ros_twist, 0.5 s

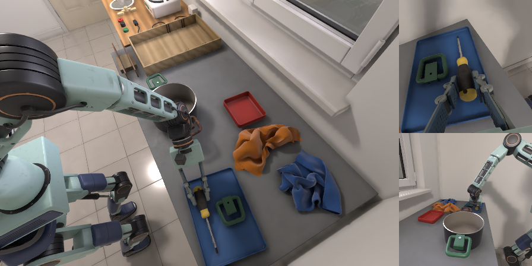R 471 -255 31, -15 -71 -69, -98 21 1, 32. Base. Camera 436 -413 680, 20 49 -85, 87 -49 -7

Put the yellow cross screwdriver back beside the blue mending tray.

twist: {linear: {x: -0.002, y: 0.001, z: -0.006}, angular: {x: 0.00, y: 0.00, z: 0.00}}
gripper: {position: 0.045}
cmd_vel: {linear: {x: 0.000, y: 0.000}, angular: {z: 0.000}}
